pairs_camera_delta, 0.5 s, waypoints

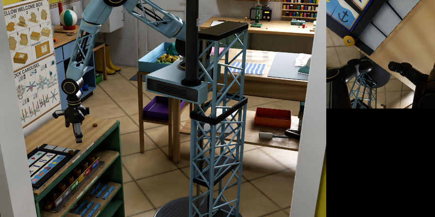R -409 141 1972, -1 90 43, -33 -41 85, 32, tips 0 -29 158, 30 125 157, 0 27 160, -30 124 157. Base. Camera 978, -1 -92 -40

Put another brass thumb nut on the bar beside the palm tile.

position x=+12 y=-28 z=+65 rotation rx=+0.0 ry=-52.4 rz=-22.8 grip=+1 thumb thumb_x=+0 thumb_y=+0 thumb_z=+0 index index_x=+0 index_y=+0 index_z=+0 middle middle_x=+0 middle_y=+1 middle_z=+0 ring ring_x=+0 ring_y=-1 ring_z=+0 | base forward=+0 left=+0 turn_left=+0.0
